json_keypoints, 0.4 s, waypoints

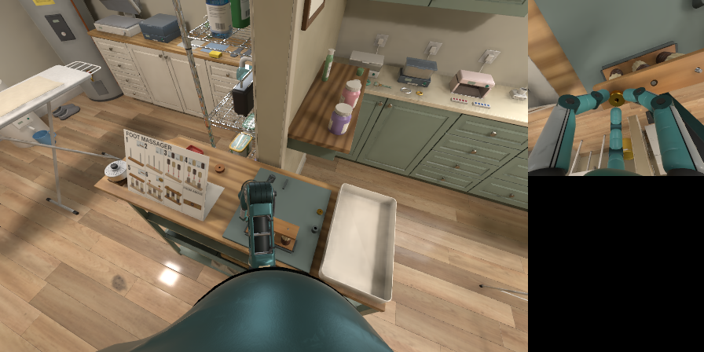R 463 87 170, 0 1 -100, -91 -41 0, 26, tips 0 -20 153, 19 11 153, -19 11 153. Base. Camera 104 9 866, 60 7 -79, 12 -99 0
{"arm": {"points": [463.1, 86.3, 290.1, 484.1, 96.5, 170.2, 442.5, 77.7, 170.0], "thumb": [0.0, -20.3, 152.7], "index": [18.6, 10.7, 153.0], "middle": [-18.7, 10.8, 152.6]}, "base": [0.0, 0.0, 0.000]}

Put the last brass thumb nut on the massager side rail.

{"arm": {"points": [477.6, 48.1, 310.1, 502.5, 63.8, 190.3, 453.5, 33.3, 190.0], "thumb": [0.0, -26.1, 152.7], "index": [24.3, 14.6, 151.9], "middle": [-23.1, 13.4, 152.6]}, "base": [-0.1, 0.0, -0.001]}
